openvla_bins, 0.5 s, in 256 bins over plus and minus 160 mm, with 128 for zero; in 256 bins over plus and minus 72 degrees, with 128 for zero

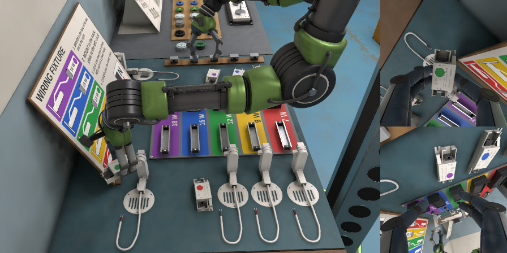R 55 -254 1239, 6 100 5, 95 -5 -29, 57, tips 0 -38 145, 12 37 146, -12 37 146. L -171 93 841, -3 78 62, -57 -52 63, 33, tips 0 25 144, 12 -25 147, -12 -25 147. Base. Camera 764, -3 -73 -69

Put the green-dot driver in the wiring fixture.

128 128 128 128 128 128 117 128 128 128 128 128 128 128 128 128 188 65 195 132 176 174 37 128 128 128 128 128 128 128 128 128 128 128 128
